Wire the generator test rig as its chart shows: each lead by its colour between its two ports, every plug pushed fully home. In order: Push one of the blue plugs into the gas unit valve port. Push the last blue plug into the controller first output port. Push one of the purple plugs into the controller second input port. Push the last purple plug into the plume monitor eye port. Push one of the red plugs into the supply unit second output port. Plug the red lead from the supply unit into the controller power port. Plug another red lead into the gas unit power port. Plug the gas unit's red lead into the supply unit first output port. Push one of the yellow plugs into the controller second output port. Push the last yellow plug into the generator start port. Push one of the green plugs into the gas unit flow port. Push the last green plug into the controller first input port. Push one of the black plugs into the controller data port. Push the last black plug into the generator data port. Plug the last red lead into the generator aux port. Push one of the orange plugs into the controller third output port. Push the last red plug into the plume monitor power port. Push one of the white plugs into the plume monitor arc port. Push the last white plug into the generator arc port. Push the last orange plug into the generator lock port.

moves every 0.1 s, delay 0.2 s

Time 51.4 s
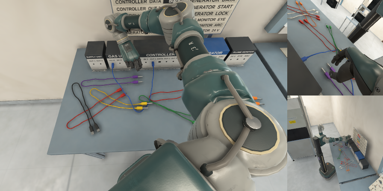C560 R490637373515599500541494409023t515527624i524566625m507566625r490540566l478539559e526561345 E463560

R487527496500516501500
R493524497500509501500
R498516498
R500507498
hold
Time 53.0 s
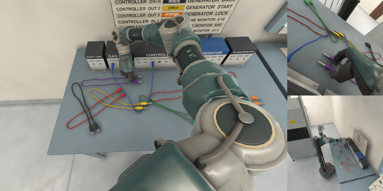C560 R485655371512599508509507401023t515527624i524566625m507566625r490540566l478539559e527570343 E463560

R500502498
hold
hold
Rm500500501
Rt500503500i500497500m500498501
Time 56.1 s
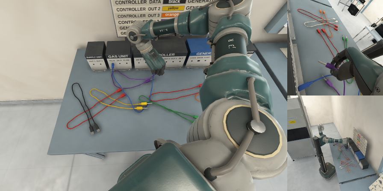C560 R522637365506599510576502435007t514535624i523558626m506556624r490541557l478541552e561555340 E463560

R551503499500468496500
R546508499500471496500
R536515498500478497500
R524518499500485498500
R512516499500492499500
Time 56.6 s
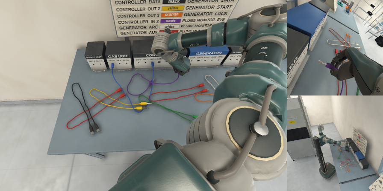C560 R549639365505599512599496490007t514535624i523558626m506556624r490542556l478542551e584554327 E463560

R504510499501497500500
R501505499
hold
hold
hold
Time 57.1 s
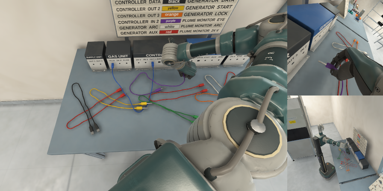C560 R556646365504599513600495505007t514535624i523558626m506556624r490542556l478542551e588555324 E463560

R499500503500501500500
R498501509500503500500
R497502517500504500500
R497503523501505500500
R498502523
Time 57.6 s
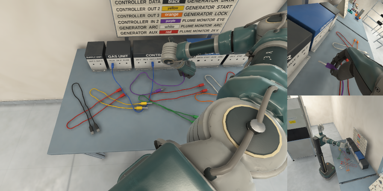C560 R556646368504599513600495503007t514535624i523558626m506556624r490542556l478542551e586555325 E463560

R499500519500502500500
R499499513
R499499508
R499499504
R500499502501500500500
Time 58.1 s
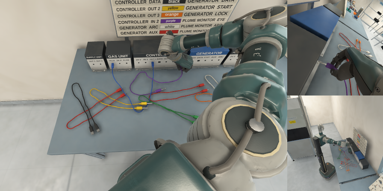C560 R555648378505599512600495497007t514535624i523558626m506556624r490542556l478542551e580556330 E463560

hold
hold
R500499499
hold
Rt503519493i498489496m500493497r500501500
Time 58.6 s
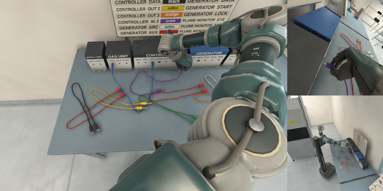C560 R555648380505599513600495497007t514535624i523558626m506556624r490542556l478542551e579556330 E463560

R499499503t503520493i498488496
R499499507
R499499510
R498498511
R497499512
R496499512
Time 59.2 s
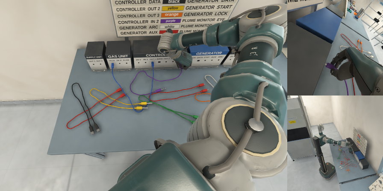C560 R555648383505599513600495497007t514535624i523558626m506556624r490543556l478542551e578556332 E463560

R496499515
R497499515
R497499511
R497498507
R498498502
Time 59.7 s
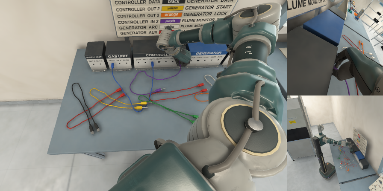C560 R554648388506599512600495497007t512536624i523558626m506557624r490543556l478542551e574557334 E463560

R499499497
R499499496
hold
hold
R498498498
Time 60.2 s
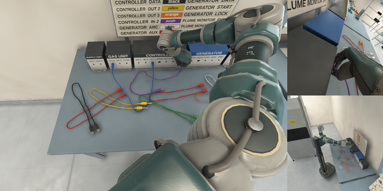C560 R555648387505599513600495497007t514536624i524559626m506557624r490543556l478542551e576557333 E463560

R498497498t503513495i499492497m500496498r500499502l500499501
R499494496t502501499i500500499m500503500r500499504l501499503
R499489492t501493500i500506499m500508501r500498508l501497506
R496480484500498500500t500492500i500506499m500509500l501498507
R492475478500495500500t500492501i499506500m500507501
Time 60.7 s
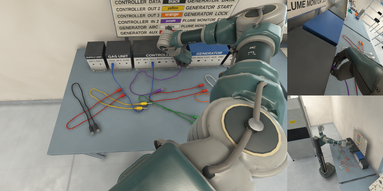C560 R554646386505599513600495497009t515535624i524561626m506558624r490542559l478541553e577556332 E463560

R482479474500489500500t500496500i500503500m500502500r500500502
R470487471500483500500t500499500r500500502l500500501
R458494467500477499500i500499500l500500501
R450498464500472499500e490499508
R446500462499470500500e484497512
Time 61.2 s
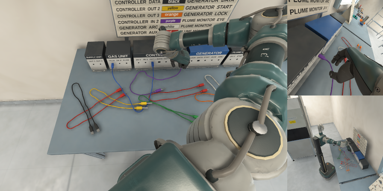C560 R544637374502599514598495517023t515527624i524566625m506566625r490541565l479539559e583554328 E463560

R445499462499470500500
R446499462500470500500
R447501463500470500500
R449504465500471500500
R453508467500474500500e463504516
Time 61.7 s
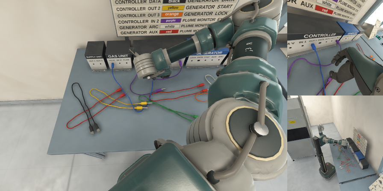C560 R515636354496599513574494567023t515527624i524566625m506566625r490541566l479539560e573554335 E463560

R464516474499480500500
R475521482499486500500
R488519491500492501500
R496513496
R500506498
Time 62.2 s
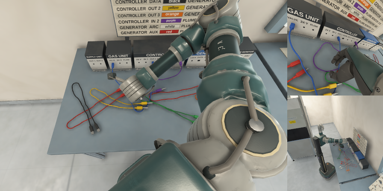C560 R496644340492599510543495590023t515527624i524565625m506566625r490541566l479539560e555557342 E463560

hold
hold
R495499502498499498500
R491501506496497495500
R487506508494496494500
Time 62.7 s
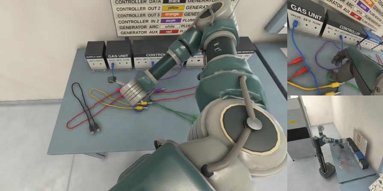C560 R495646340491599509542495590023t515527624i524565625m506566625r490541566l479539560e553560343 E463560

R487513508493495493500
R491520505
R497523501499499498500
R500518499
R500512499500500500500
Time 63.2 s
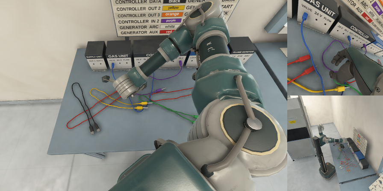C560 R490653344500600500536500593023t515527624i524565625m506566625r490541566l479539560e546560344 E463560

R500506499
R500502499
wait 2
Rt500504500i500495500m500496500
hold
Ri500494500m500496500
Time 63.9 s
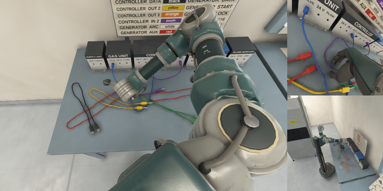C560 R490658344500600500536500593023t515527624i524565625m506566625r490541566l479539560e544563344 E463560

Rt500504500i500494500m500495500
Rt500504500i500494500
Rt500504500i500494500m500495500
Rt500504500i500493499m500495500
R500501498t500504500m500495500
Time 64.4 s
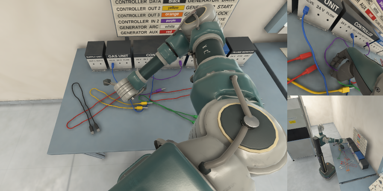C560 R490658344500600500536500593010t515533624i524557626m506559625r490541566l479539560e544563344 E463560

Rt500504500m500495500
Rt500504500i500496500m500495500
Rt500505500m500495500
Rt500506500i500496499m500495500
R499501500t500507499
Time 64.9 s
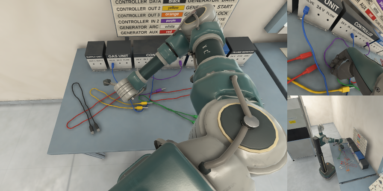C560 R490658344500600500536500593000t515537625i524550625m506552626r490541566l479539560e544563344 E463560

R498501501t500508499
R497502503t500509499m500497499
R496502504t501508497i499500500m500497498
R495502504t502513496i498498500m499494497r500500498l500500498
R501501498t502516494i498495499m499492496r500500497l501500497
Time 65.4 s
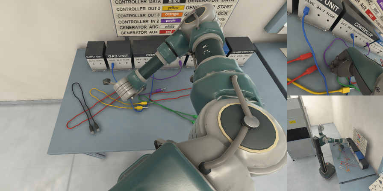C560 R490658345501600500536500593000t514539626i524547625m506549626r490541566l479539560e544563345 E463560

hold
Rr500500497l501501497
Rr500500497
Rl500500498
Rr500500497l500500498
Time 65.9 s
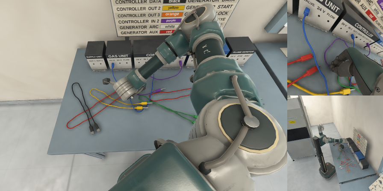C560 R489658345500600500536500593000t515543625i524547625m507548626r490540563l479539556e544563344 E463560

R500502497t501510496i499498499m499495496r500500499
Rt500500498i500505501m500504498r500500502l500500501
Rt500489500i500513502m500512500r500500502l500498503
Rt500484500i500516501m500515500r499501504l500499505
R501501499t500483501i501517501m500514501r499501504l500500504
Rt500492500i500517500m499508500
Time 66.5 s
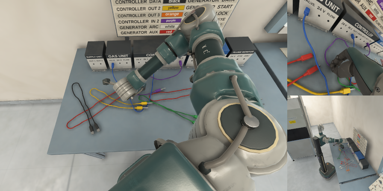C560 R489658345500600500536500593000t515542623i524551625m507553625r491540561l479539555e544563344 E463560

Ri499514500r500500502
Rr500499501
hold
Rt500502500i500507500m500499499
R500497499t500507499i501501501m500497499r500500499
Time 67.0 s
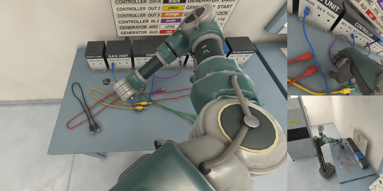C560 R489658345500600500536500593026t515527624i523570624m506566625r490541566l478539559e544563344 E463560

R500492499t501511498i501497500m500495498r500500497l501500497
R500482499t501511498i500493500m500495499
R500472498t501507498r500500497
R500470498t499491502i500499501m501504502r500500503l500500503
R500478498i501498501r500500502l500500502
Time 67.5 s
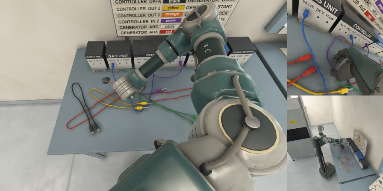C560 R490654344500600500536500593014t516536623i523569625m506562624r490540564l479539557e545561344 E463560

R500487499m500504501r500500502
Rr500500501l500500501
Rt500499500
hold
hold
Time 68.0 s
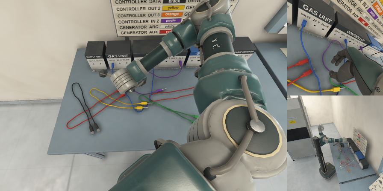C560 R490644345500600500536500593023t515528625i524566626m506566625r490540565l479539559e549556344 E463560

hold
R501501500500506500500
R503505501500511500500
R504512502500513501500
R504519501501513501500
R502523500501508500500
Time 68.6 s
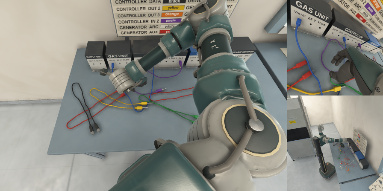C560 R491646345500600500546500589023t515528624i524566626m506566625r490540566l478539560e548558344 E463560

R500524499
R500518499
R500511499
R501505499
R500501499
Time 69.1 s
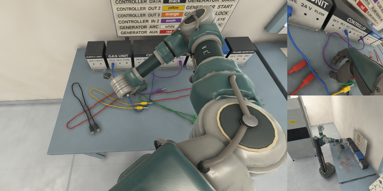C560 R491657346500600500554500584023t515528624i524566626m506566625r490540566l478539560e544564344 E463560

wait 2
Rt500505500i500494500m500495500
hold
Ri500494500m500495500
Rt500505500i500494500m500495500
Rt500505500i500494500m500495500
